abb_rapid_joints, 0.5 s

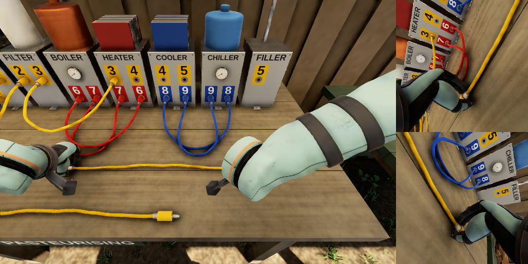R joints 132 51 -112 131 92 -100 137, 491 -128 13, 5 -34 -94, 100 0 5, 22, tips 12 22 104, 18 57 105, 4 57 105. L joints 92 98 -81 139 71 -89 96, 491 332 13, 5 34 -94, -100 0 -5, 22, tips 12 -23 104, 17 -57 105, 3 -57 105. Torso joints 110. Base. Head 0 27. Camera 250 1 389, 70 0 -71, 0 -100 0
T_ROB_R: MoveAbsJ [132.4,50.8,-112.4,130.7,92.0,-99.6,136.5], vmax, fine, tool0;
T_ROB_R: g_MoveTo 22.0;
T_ROB_R: Set_thumb [12.2,22.3,104.3];
T_ROB_R: Set_index [17.7,56.8,105.3];
T_ROB_R: Set_middle [3.6,56.8,105.1];
T_ROB_L: MoveAbsJ [91.9,98.1,-80.9,139.2,71.2,-89.1,95.8], vmax, fine, tool0;
T_ROB_L: g_MoveTo 21.6;
T_ROB_L: Set_thumb [12.1,-22.7,104.0];
T_ROB_L: Set_index [17.5,-56.8,105.0];
T_ROB_L: Set_middle [3.4,-56.8,105.1];
Set_torso [110.3];
Set_base [0.0,0.0,0.0];
Set_head [0.0,27.1];

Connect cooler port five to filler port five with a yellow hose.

T_ROB_R: MoveAbsJ [132.4,50.8,-112.5,130.7,92.0,-99.6,136.5], vmax, fine, tool0;
T_ROB_R: g_MoveTo 7.2;
T_ROB_R: Set_thumb [12.9,26.9,104.4];
T_ROB_R: Set_index [17.5,47.3,105.0];
T_ROB_R: Set_middle [3.6,49.8,104.9];
T_ROB_L: MoveAbsJ [91.8,98.1,-81.0,139.1,70.8,-88.9,95.7], vmax, fine, tool0;
T_ROB_L: g_MoveTo 0.0;
T_ROB_L: Set_thumb [12.3,-27.0,104.1];
T_ROB_L: Set_index [17.3,-49.8,105.4];
T_ROB_L: Set_middle [3.4,-49.1,105.2];
Set_head [0.1,27.2];
